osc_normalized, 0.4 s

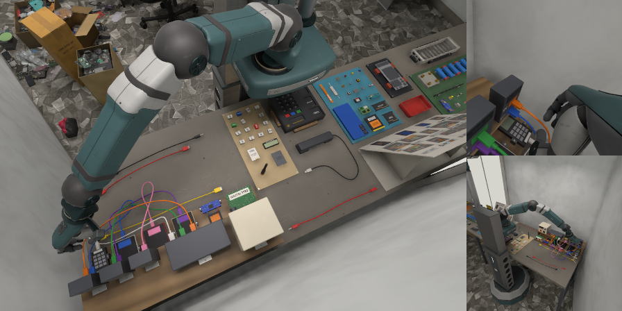R 352 -693 978, 26 3 -97, 2 -100 -3, 8, tips 18 30 106, 18 64 107, 7 43 74. Base. Camera 520 -355 1690, -33 18 -93, 40 92 3

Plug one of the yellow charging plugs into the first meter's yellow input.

[-0.001, 0.000, 0.117, 0.000, 0.000, 0.000, 0.83, 0.000, 0.000, 0.000, 0.000, 0.000, 0.000, 0.000, 0.000, 0.000, 0.000, 0.000, 0.000]
